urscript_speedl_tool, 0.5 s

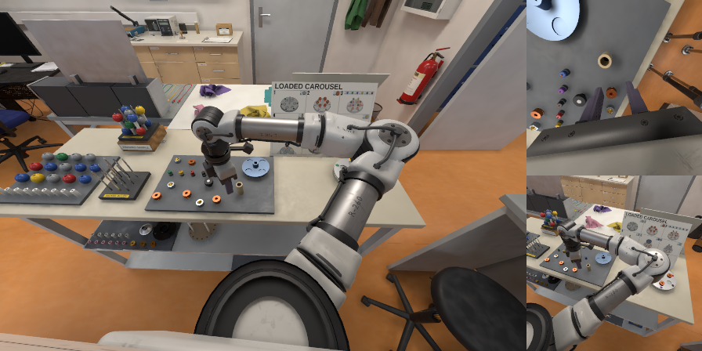R -119 449 352, 1 100 1, 52 0 -85, 40. Base. Camera 544, 0 75 66, 100 0 0

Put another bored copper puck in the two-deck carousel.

speedl(in_tool([-0.067, -0.027, 0.077, 0.00, -0.01, 0.06]), a=5)
rq_move(163)
set_base([0.000, 0.000, 0.000])
